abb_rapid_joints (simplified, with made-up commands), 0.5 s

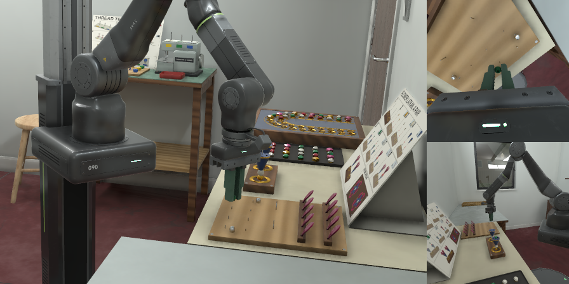R joints -16 49 85 0 46 10, 578 75 60, 0 0 -100, 9 -100 0, 13. Torso joints 462. Base. Camera 1569 -740 538, -77 58 -27, 59 80 6
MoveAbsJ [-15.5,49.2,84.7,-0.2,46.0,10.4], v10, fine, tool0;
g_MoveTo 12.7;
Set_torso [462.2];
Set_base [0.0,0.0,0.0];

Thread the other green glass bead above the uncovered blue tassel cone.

MoveAbsJ [-31.3,40.1,92.3,-0.1,47.6,5.7], v300, fine, tool0;
g_MoveTo 0.0;
Set_base [0.1,-0.1,0.0];
